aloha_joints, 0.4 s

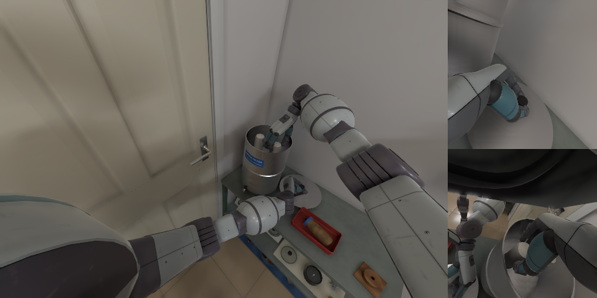R joints 79 0 -58 32 89 -104 -107, 774 47 323, 1 0 -100, -75 66 -1, 56, tips 21 20 153, 30 96 155, 6 96 155. L joints 36 1 -48 56 -38 -29 139, 808 -150 42, 52 -67 -54, -79 -61 0, 11, tips 22 -36 153, 23 -80 154, 9 -56 78. Torso joints 570. Base. Camera 101 34 856, 68 30 -67, 41 -91 0
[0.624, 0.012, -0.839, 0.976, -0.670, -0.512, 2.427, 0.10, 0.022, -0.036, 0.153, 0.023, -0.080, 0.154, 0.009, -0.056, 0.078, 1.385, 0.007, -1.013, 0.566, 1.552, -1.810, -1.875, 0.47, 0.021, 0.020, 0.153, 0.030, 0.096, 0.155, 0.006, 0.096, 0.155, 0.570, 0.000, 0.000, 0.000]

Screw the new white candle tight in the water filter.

[0.625, 0.010, -0.839, 0.975, -0.673, -0.512, 2.428, 0.00, 0.024, -0.064, 0.144, 0.028, -0.052, 0.144, 0.009, -0.056, 0.078, 1.382, 0.011, -1.011, 0.574, 1.551, -1.806, -1.864, 0.38, 0.021, 0.025, 0.153, 0.030, 0.091, 0.155, 0.006, 0.090, 0.155, 0.570, 0.000, 0.000, 0.000]
